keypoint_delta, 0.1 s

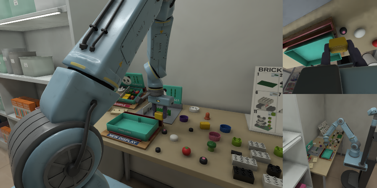R 57 284 620, 1 100 0, 80 -1 -60, 39. Base. Camera 367, -1 30 95, 100 3 0

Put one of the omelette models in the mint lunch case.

R454499480503501492495501507
